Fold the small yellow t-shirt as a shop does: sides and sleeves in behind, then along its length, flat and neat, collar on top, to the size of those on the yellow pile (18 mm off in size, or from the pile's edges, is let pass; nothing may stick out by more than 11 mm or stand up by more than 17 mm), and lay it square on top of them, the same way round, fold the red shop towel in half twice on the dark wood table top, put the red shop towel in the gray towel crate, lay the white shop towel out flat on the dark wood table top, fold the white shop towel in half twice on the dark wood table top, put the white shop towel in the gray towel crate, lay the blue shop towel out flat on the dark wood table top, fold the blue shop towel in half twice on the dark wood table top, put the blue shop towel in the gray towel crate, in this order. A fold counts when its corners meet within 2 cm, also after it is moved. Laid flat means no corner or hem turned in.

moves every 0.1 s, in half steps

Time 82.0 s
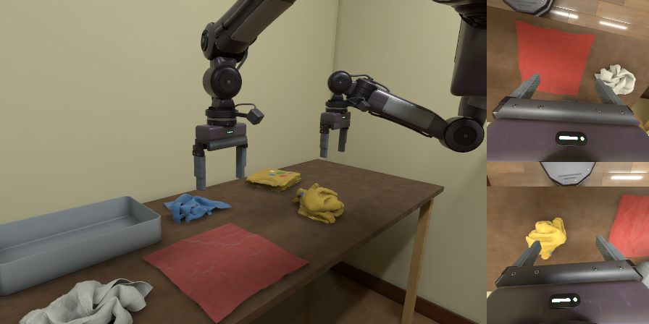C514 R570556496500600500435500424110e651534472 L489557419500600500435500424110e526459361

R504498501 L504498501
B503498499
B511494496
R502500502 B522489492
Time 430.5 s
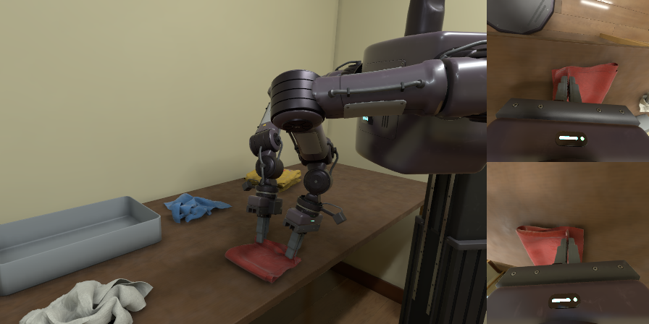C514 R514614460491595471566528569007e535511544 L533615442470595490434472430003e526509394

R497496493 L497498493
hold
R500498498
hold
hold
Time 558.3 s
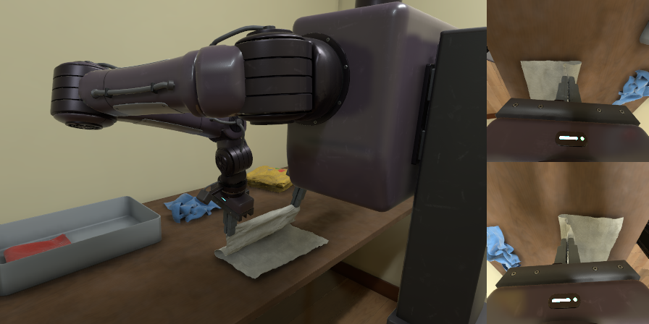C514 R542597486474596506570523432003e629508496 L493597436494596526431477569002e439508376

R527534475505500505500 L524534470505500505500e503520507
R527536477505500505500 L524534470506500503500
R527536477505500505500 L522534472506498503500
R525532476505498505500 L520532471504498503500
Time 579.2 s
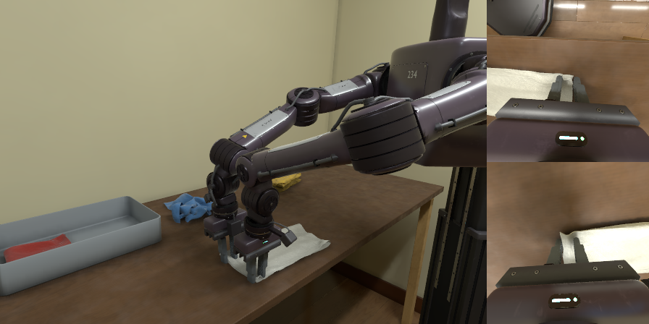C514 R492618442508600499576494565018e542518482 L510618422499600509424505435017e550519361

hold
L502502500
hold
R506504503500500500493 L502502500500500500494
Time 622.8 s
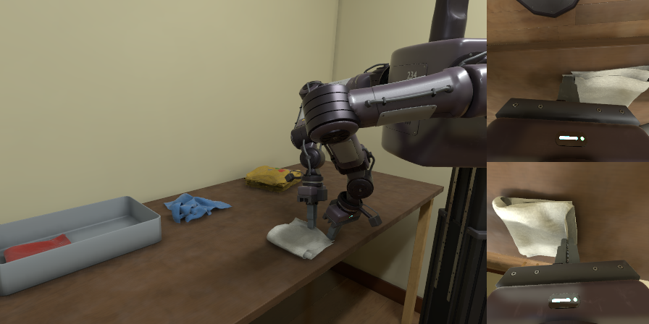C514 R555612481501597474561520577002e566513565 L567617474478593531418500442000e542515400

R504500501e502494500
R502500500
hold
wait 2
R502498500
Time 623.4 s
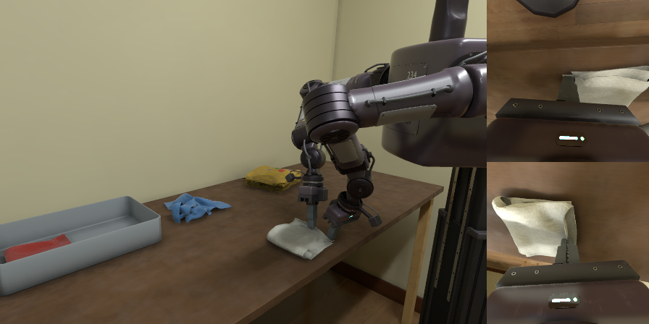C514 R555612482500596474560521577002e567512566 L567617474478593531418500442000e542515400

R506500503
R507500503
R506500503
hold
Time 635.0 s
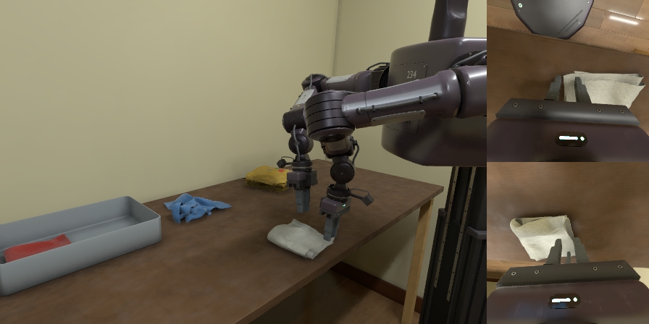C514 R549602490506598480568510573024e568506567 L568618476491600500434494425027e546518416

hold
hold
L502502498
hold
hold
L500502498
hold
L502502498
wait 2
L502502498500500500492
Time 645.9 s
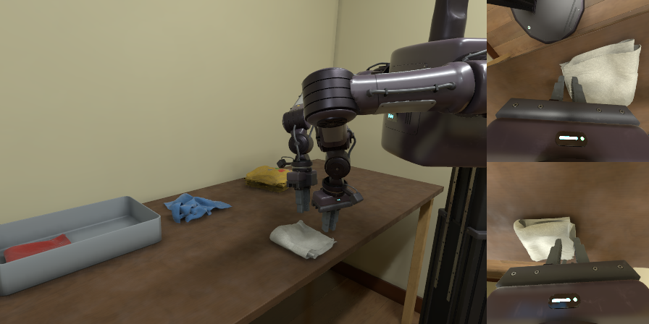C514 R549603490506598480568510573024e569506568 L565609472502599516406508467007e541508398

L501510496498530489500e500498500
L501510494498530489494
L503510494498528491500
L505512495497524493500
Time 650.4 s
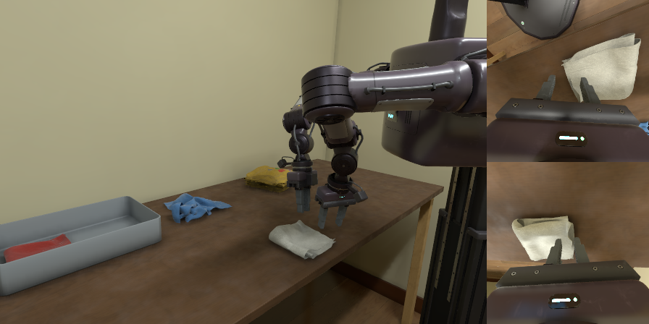C514 R550603491506598480569510572024e569506568 L566606473494598519405500468050e541506400

B497513474
B495518463
B494524453
B493528444
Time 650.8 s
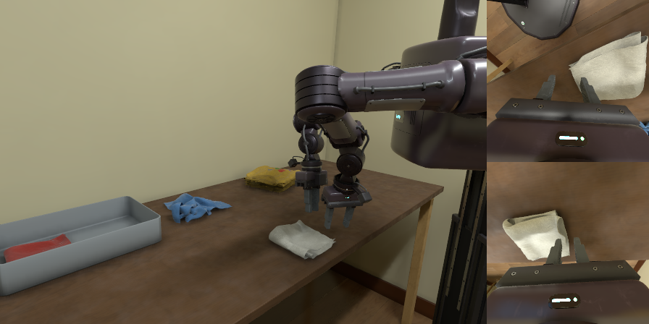C514 R558602491504598479577511563024e584506566 L572606472496598520402500480050e538506402

B492531437
B492534431
B492537427
B492538424
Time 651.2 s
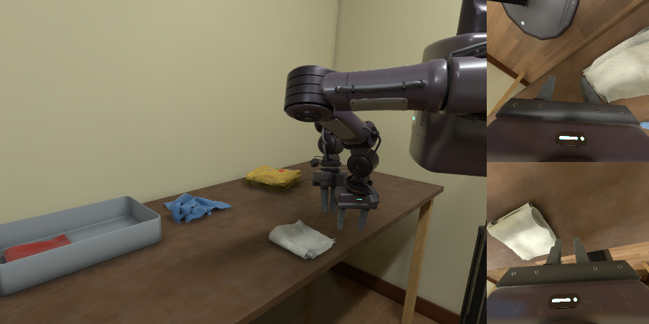C514 R571602491499598479589511545024e612506558 L582606469501598520400500501050e533506407

B491539422
B492539422
B492538423
B492536427
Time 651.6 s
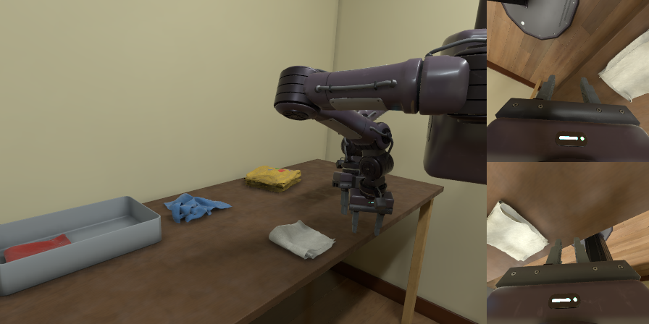C514 R586602487494598480597511523024e642506542 L591606463505598520403500525050e529506415

B492533432
B493530439
B494527446
B494523455
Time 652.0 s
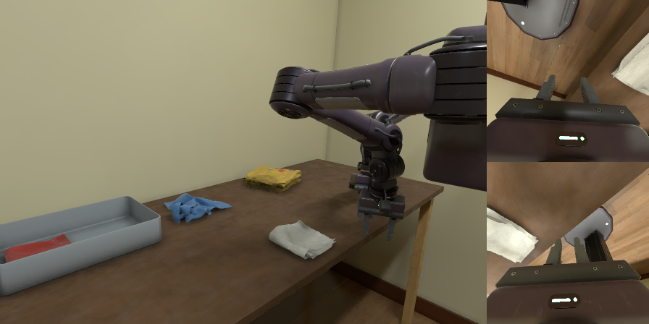C514 R596602481491598481599511505024e663506525 L597606457509598518409500542050e527507421

B495517464
B497512475
B498507485
hold
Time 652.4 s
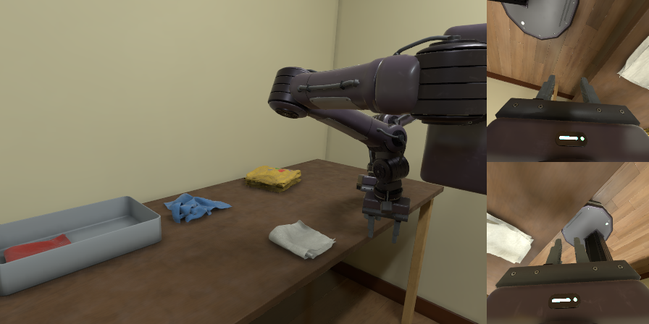C514 R600602479489598482599510498024e670506516 L599606455510598518412500548050e527507424

hold
hold
hold
hold
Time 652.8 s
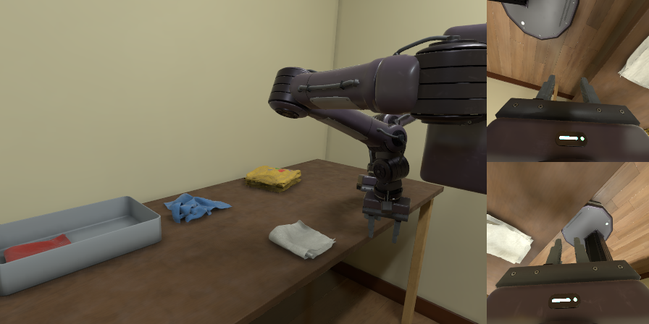C514 R600603479489598482599510499024e671506516 L599606455510598518412500548050e527507424

R492500490501506504506 L487498491503502505504
R483502484504512509517 L474500489506504509512
R474504477506520513500 L458500486510508512500
R465504473505526515529 L447500482513510517520
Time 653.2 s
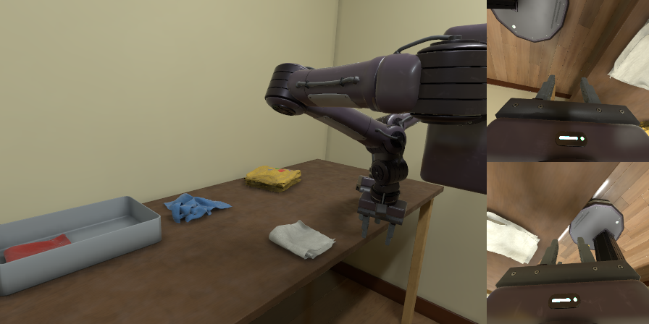C514 R597603476482597485598517490038e671507516 L593606453505597522414493551051e525505423

R461504470507526518500 L443500479515510519500
R461504470508526520512 L443500479515510519512e484482489
R463504470506528520500 L443500481515510517500e483478484
R465504471507528518511 L443500481513510519507e487482485
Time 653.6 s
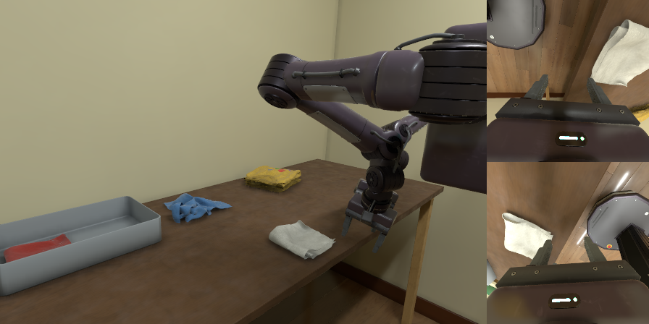C514 R587605470465594497590532469071e667512516 L579607449493594534421474556083e522501420

R463504470507528518500 L443500481513510519500e487484483
R463502472506528520512 L443500479515510519508e487486485
R465502473506526520500 L441498478515508519500e483488482
R465502471507526518511 L445498479513510519508
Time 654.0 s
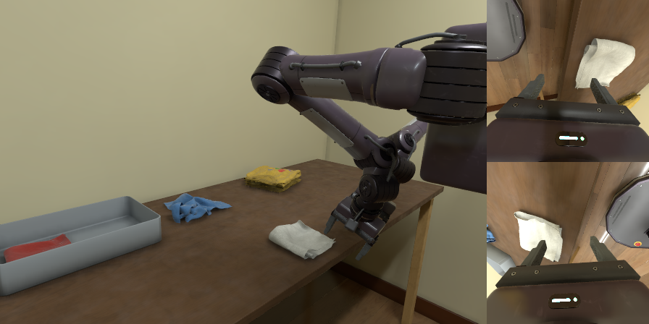C514 R579605464453588510576546454094e660519516 L566606445482588544431457558099e519498417

R465504471507528518500 L445498479513510519500e472498466
R465502473506526520506 L445498479515510517504e470492466
R472502478507522516500 L454500483511508514500e489480486
R483502484504516511500 L470498488508506510500e500474500
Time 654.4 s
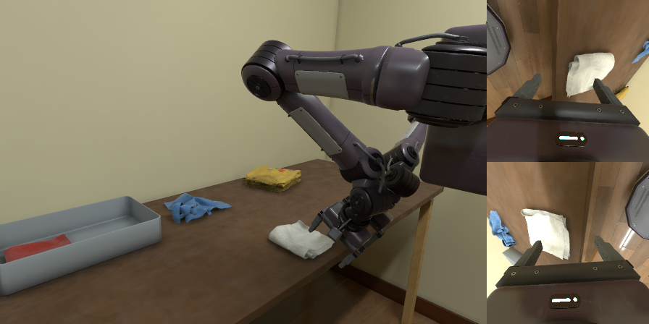C514 R572606459446581523560556443105e650527514 L555606441476581553440444558104e514496411

R494498491 L487496495505502505500e506480503
R498498498502502502500 L498498498
hold
hold
hold
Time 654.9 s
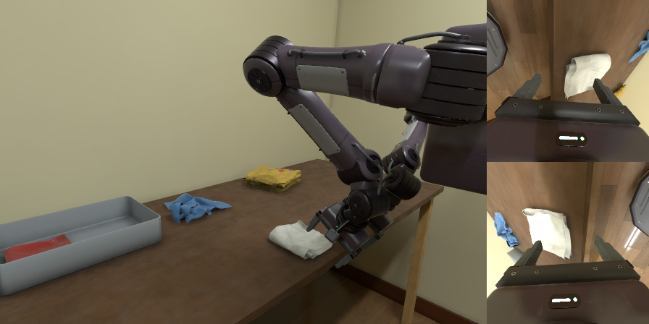C514 R571606458445580525558558443105e646527513 L554606441475580554441443557104e515494412

hold
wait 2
R504500499
L504498499
hold
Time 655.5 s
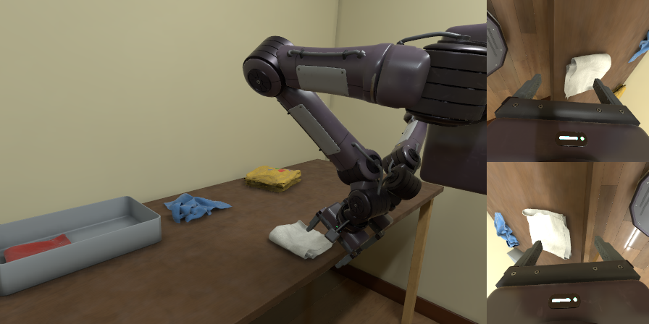C514 R572606459445580525558558443105e646526513 L555606441475580554441443557104e515494412

hold
hold
R500508500 L500508502
R499518504 L499518506
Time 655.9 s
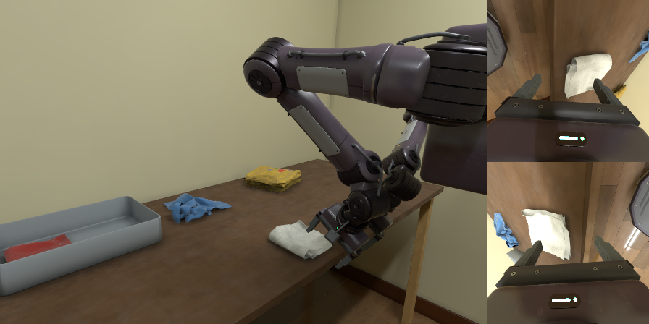C514 R572608459445580525558558443105e646526513 L554608442475580554441443557104e515494412

R498530508 L500528510500502500500e496518499
R498538510 L500536510e478538475
R496540511500502500500 L498540512e472550464
R496538509 L498540512500502500500e479550463
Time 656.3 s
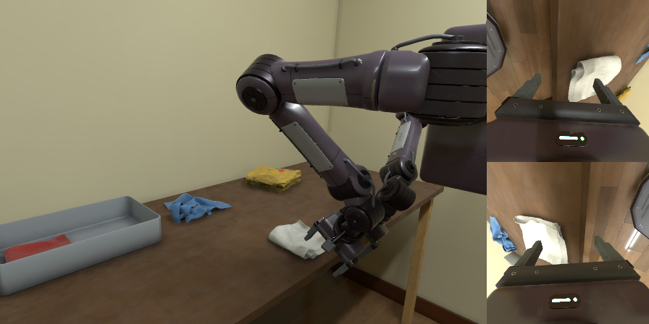C514 R571616461445580525558557442105e639523513 L554616445475580554442443558104e511502408

R498540510 L500540512e487546473
R500538510 L500538512e495540483
R500530510500502500500 L500530510e498530489
R499522506 L499522506e497518493
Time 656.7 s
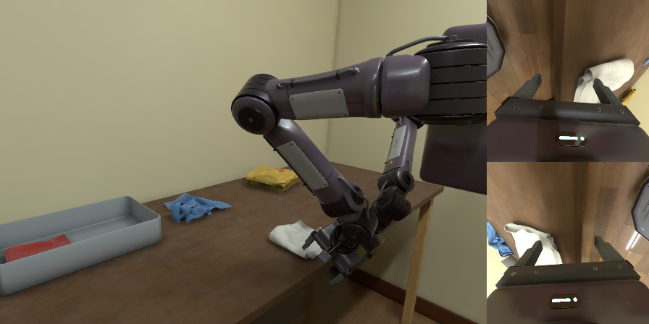C514 R570624464446580525557557441105e635524512 L554624447475580554442443558104e509511404

R502512502 L500510502e501510496
hold
hold
L502500498
hold
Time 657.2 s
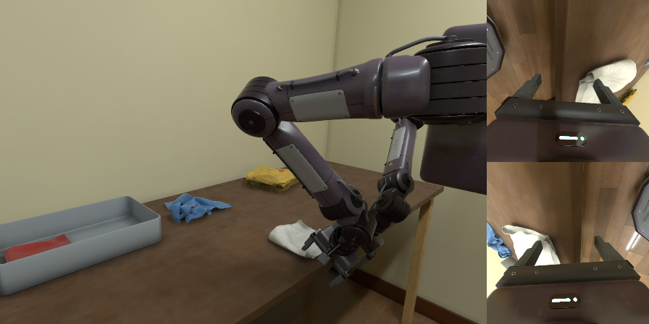C514 R570624464446580526557557442105e634524512 L553624447476580555442443558104e509513403

hold
R505500495 L505498495
R510500490 L510498490
R516500483 L515500485e499512494
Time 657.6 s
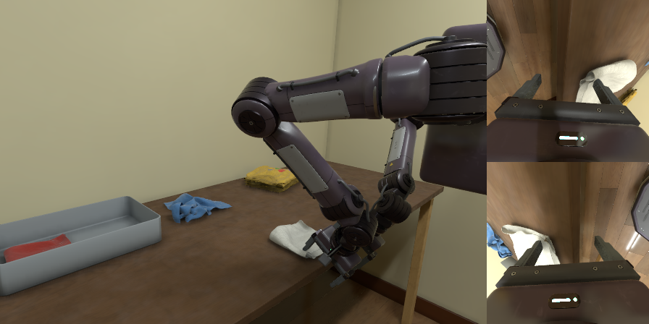C514 R571624463446580526557557441105e634524512 L554624447476580555442443558104e510513403

R520500479 L518500481e500516492
R521500478 L520498479e496518487
R520500479 L520498479e492522478
R520500479 L520500479e493526474
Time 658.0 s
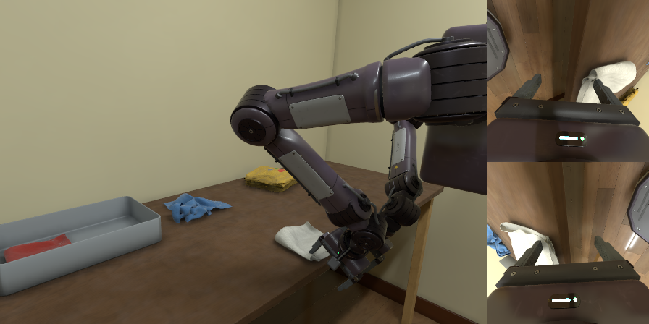C514 R575625459446580526557557442105e630525511 L558624442476580554442443558104e509517400

R520500479 L520500479e493528472
R520500479 L522500480e493536462
R520500479 L522498480e495542454
R519500477e507520495 L520498479e499546455
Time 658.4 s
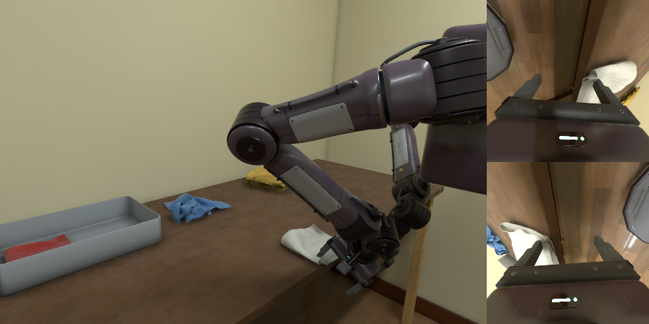C514 R579625455446580526557558442105e626525509 L563624438476580554442443558104e507525392

R520500479e531538498 L518500479e504548458
R519500485e537540497 L516500483e506540469
R514500490e529530495 L510498490e506526479
R507500495e519518498 L505500495e504514489
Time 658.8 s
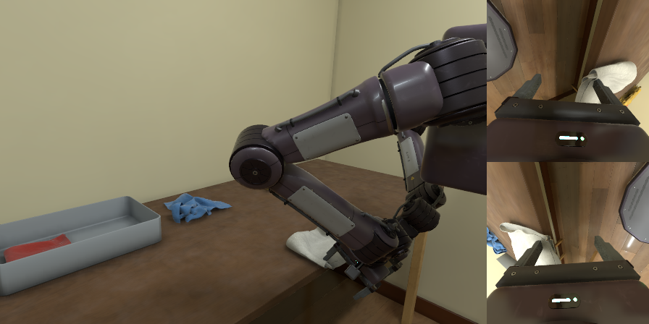C514 R583625451446580526557557441105e631532508 L566624435476580554442443558104e509534386

Re510506500 L502500498e501504496
Le500500500
hold
hold
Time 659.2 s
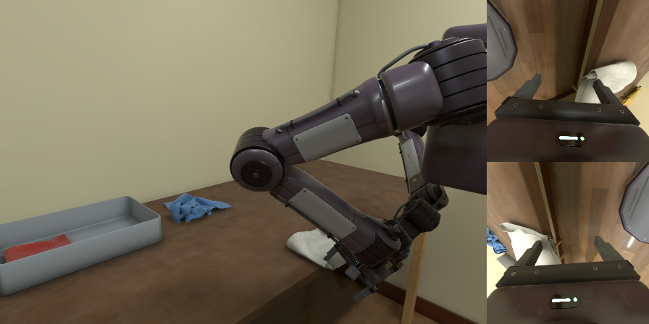C514 R583625451446580526557557442105e632533507 L566625435476580555442443558104e509534386

R500496502500500500491 L498494502500500500491
R495492505500500500474 L495490505500500500474
R490488508 L492488509
R489484512500500500460 L488486512500500500460
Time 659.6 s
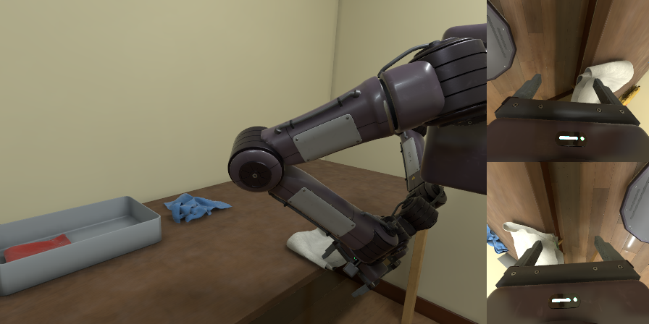C514 R581623452446580526557557441105e635532509 L565623436476580554442443558104e508533383

R487482514500500500460 L487482514500500500460
R487484514500500500460 L488482512500500500460
R488484512500500500466 L488484512500502500463
R488482512500500500471 L487484514502502500469
